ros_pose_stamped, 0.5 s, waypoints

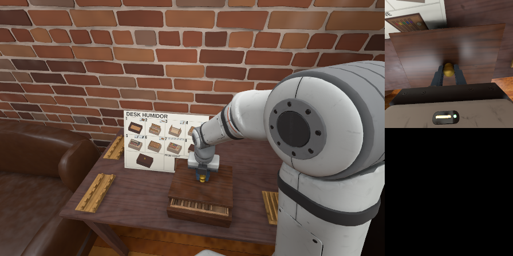R 383 246 134, 0 -1 -100, 13 -99 1, 25. Base. Camera 6 175 707, 74 22 -64, 29 -96 0
pose: {position: {x: 0.3833, y: 0.2461, z: 0.1343}, orientation: {x: 0.998, y: 0.067, z: 0.000, w: 0.003}}
gripper: {position: 0.0252}
base: {forward: 0.0000, left: 0.0000, turn_left: 0.000}

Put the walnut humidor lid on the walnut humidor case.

pose: {position: {x: 0.3518, y: 0.2421, z: 0.1259}, orientation: {x: 0.997, y: 0.071, z: -0.004, w: 0.004}}
gripper: {position: 0.0143}
